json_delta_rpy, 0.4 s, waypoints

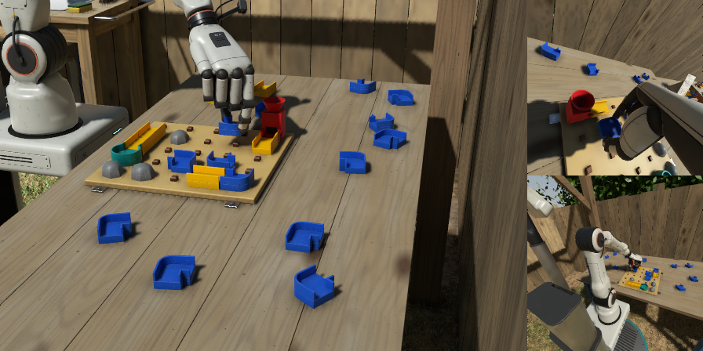R 542 -34 73, 1 0 -100, 72 -69 0, 29, tips 21 32 176, 21 100 178, 9 64 89, -14 61 79, -31 59 72. Base. Camera 971 -1283 545, -26 87 -42, 96 28 -1

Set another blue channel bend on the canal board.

{"arm": {"position": {"x": 0.3, "y": -0.4, "z": -24.4}, "rotation": {"roll": 0.0, "pitch": -0.1, "yaw": 0.0}, "grip": 0.10, "thumb": {"thumb_x": 0.7, "thumb_y": 11.1, "thumb_z": -1.8}, "index": {"index_x": 1.4, "index_y": -11.9, "index_z": -2.1}, "middle": {"middle_x": 0.0, "middle_y": 0.0, "middle_z": -0.1}, "ring": {"ring_x": -0.2, "ring_y": 0.4, "ring_z": -0.3}, "little": {"little_x": 0.7, "little_y": -0.4, "little_z": 0.5}}, "base": {"forward": -0.1, "left": -0.3, "turn_left": 0.0}}
